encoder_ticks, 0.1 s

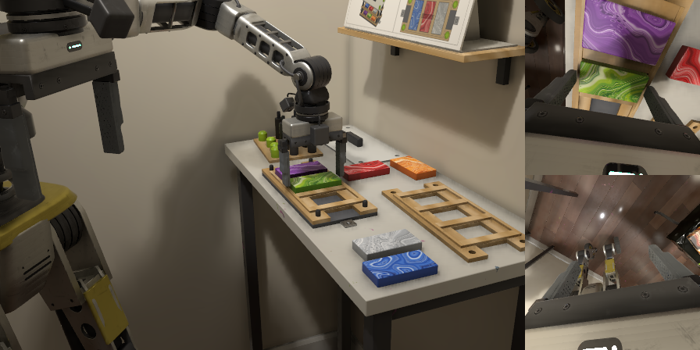R joints 115 56 -94 122 -69 97 -114, 348 -205 295, 0 0 -100, 0 -100 0, 110. L joints 84 76 -109 98 -95 66 -26, 389 421 42, 0 0 -100, 76 65 0, 109. Torso joints 452. Base. Camera 701 -591 465, -36 86 -37, 93 37 -5
3355,2687,981,3431,1259,3152,753,110,3008,2912,806,3161,967,2795,1753,109,452,0,0,2048

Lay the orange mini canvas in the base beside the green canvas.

3355,2687,981,3431,1260,3152,754,110,3025,2934,824,3171,969,2807,1784,109,452,0,0,2048
